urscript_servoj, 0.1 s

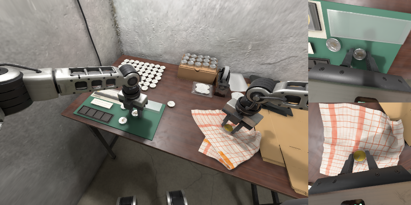R joints 82 75 -110 112 -103 66 -81, 356 -349 771, 0 -1 -100, -85 -52 0, 36. L joints 79 16 -100 80 81 -75 34, 467 43 772, 0 0 -100, -53 -85 0, 36. Torso joints 367. Base. Head -6 49. Camera 117 -8 1237, 66 -7 -75, -10 -100 0
servoj([1.4373, 1.3016, -1.9130, 1.9579, -1.7994, 1.1567, -1.4056]) # right
rq_move(172) # right
servoj([1.3707, 0.2830, -1.7527, 1.3894, 1.4165, -1.3069, 0.5868]) # left
rq_move(172) # left
set_torso([0.367])
set_base([0.000, 0.000, 0.0000])
set_head([-0.0993, 0.8515])

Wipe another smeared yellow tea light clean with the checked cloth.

servoj([1.4316, 1.2800, -1.9106, 1.9523, -1.7978, 1.1534, -1.3908]) # right
rq_move(180) # right
servoj([1.3712, 0.2832, -1.7527, 1.3904, 1.4163, -1.3077, 0.5878]) # left
rq_move(181) # left
set_base([0.000, 0.000, -0.0001])
